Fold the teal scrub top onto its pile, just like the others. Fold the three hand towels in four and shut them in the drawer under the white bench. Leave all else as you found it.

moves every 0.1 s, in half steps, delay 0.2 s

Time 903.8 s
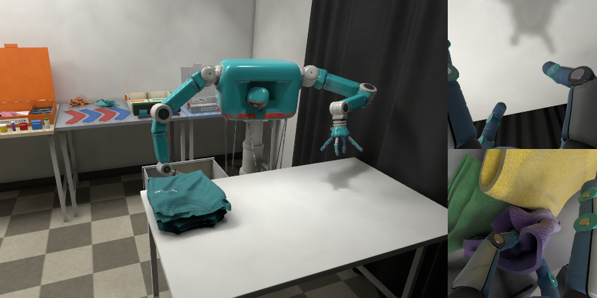C523 R463729653565572524567431526005t500493624i584500618m500512625r415500617e425619652 L651654621511595472564515575069t500541623i596500608m500459623r403500608e695596688

R507478501500500504500i495500503r504500502
R508476503498500505500i496500502r504500502
R510474502498500505500
R510472502498500505500r503500501
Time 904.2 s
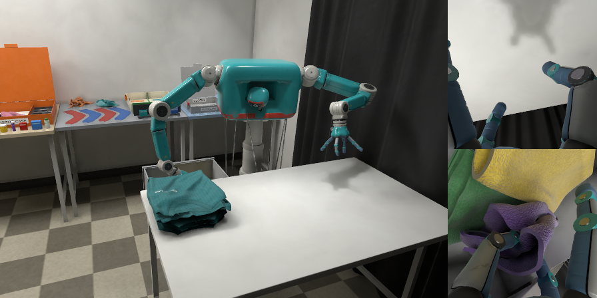C523 R464726653563574524569433526005t500493624i580500620m500511625r421500620e423614651 L651654621511595472564515575069t500541623i596500608m500459623r403500608e695596688

R512474502498500505500i498500501
R510474502498500505500
R510474502498500505500
R511474504498500505500
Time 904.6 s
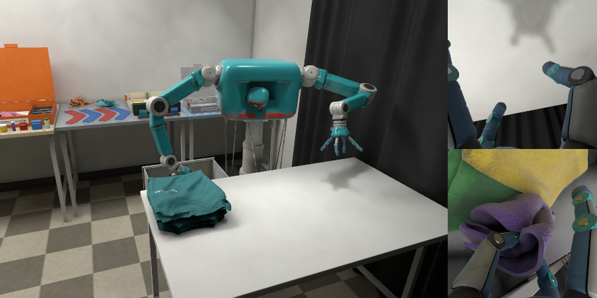C523 R467721654560577523572436527005t500493624i577500621m500511625r425500622e421608649 L651654621511595472564515575069t500541623i596500608m500459623r403500608e695596688

R512474503498500505500
R510472502498500505500m500463470
R510472502498500505500
R511474504497500508500
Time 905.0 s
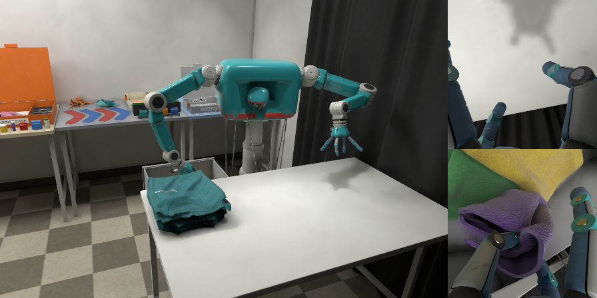C523 R469715654557579521574439528005t500493625i576500622m500511624r425500622e420602647 L651654621511595472564515575069t500541623i596500608m500459623r403500608e695596688

R512476503497500508500
R512476502499500507500
R510478502498500505500
R510478502498500505500
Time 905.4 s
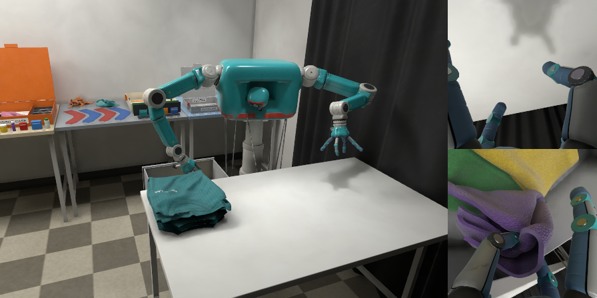C523 R471710654553583520577444529005t500493625i576500622m500511624r425500622e420597644 L651654621511595472564515575069t500541623i596500608m500459623r403500608e695596688

R506484504
R505488502499498503500
hold
hold
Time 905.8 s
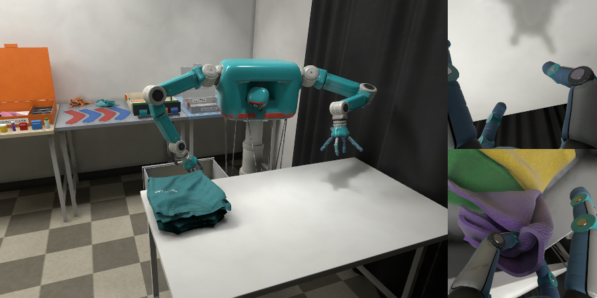C523 R473707655550584519579446530005t500493625i576500622m500511624r425500622e421594641 L651654621511595472564515575069t500541623i596500608m500459623r403500608e695596688

hold
hold
hold
hold
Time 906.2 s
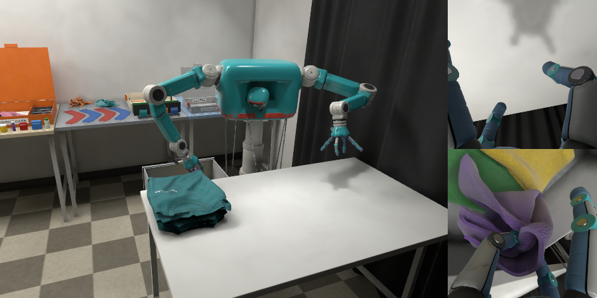C523 R473707655550585519579447530005t500493625i576500622m500511624r425500622e421594641 L651654621511595472564515575069t500541623i596500608m500459623r403500608e695596688

hold
hold
hold
hold
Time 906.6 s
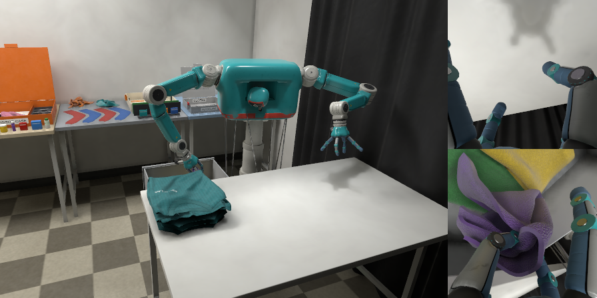C523 R473707655550585519579447530005t500493625i576500622m500511624r425500622e421594641 L651654621511595472564515575069t500541623i596500608m500459623r403500608e695596688

hold
hold
hold
hold
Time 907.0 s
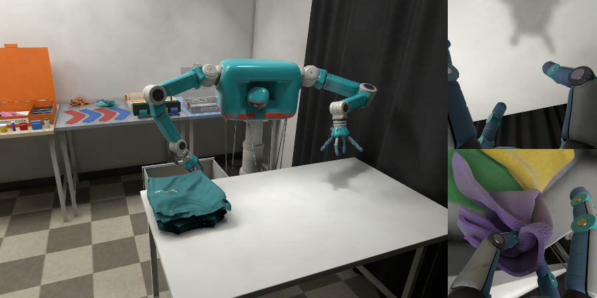C523 R473707655550585519579447530005t500493625i576500622m500511624r425500622e421594641 L651654621511595472564515575069t500541623i596500608m500459623r403500608e695596688

hold
hold
hold
hold
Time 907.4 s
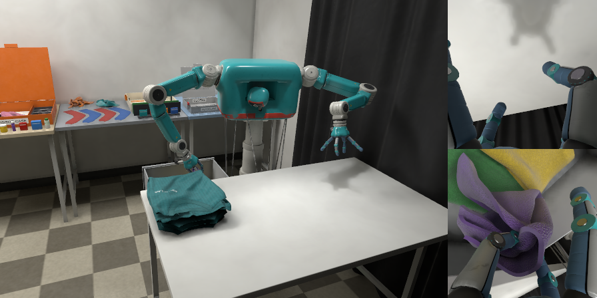C523 R473707655550585519579447530005t500493625i576500622m500511624r425500622e421594641 L651654621511595472564515575069t500541623i596500608m500459623r403500608e695596688

hold
R498492501499500503500
R498486501498500505500
R498478501497500508500
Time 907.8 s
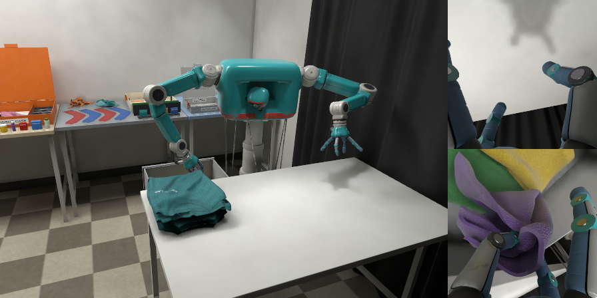C523 R473707655549585519579447530005t500493625i576500622m500511624r425500622e421593641 L651654621511595472564515575069t500541623i596500608m500459623r403500608e695596688

R497472499497500508500
R493468499496500511500
R491464500496500515500
R491462500495502518500
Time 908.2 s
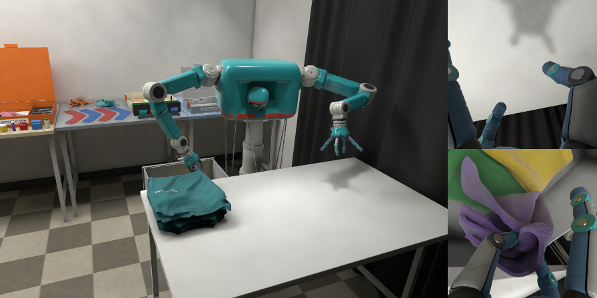C523 R473702654545588517582452531005t500493625i576500622m500511624r425500622e422587638 L651654621511595472564515575069t500541623i596500608m500459623r403500608e695596688

R492464497496506517500
R489466496501516513500
R488468497505528511500
R485468496507534512500
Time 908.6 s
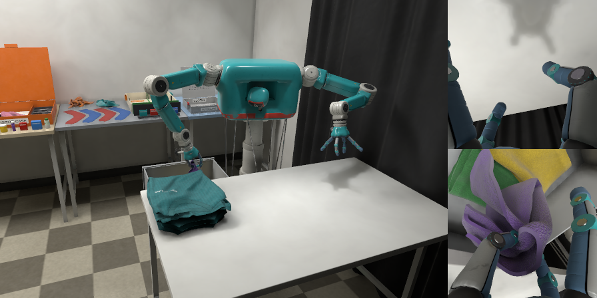C523 R471695654535593513588463530005t500493625i576500622m500511624r425500622e425578633 L651654621511595472564515575069t500541623i596500608m500459623r403500608e695596688

R484470494507534512500
R484472494507534512500
R484474494507534512500
R485476496507534512500e482484529
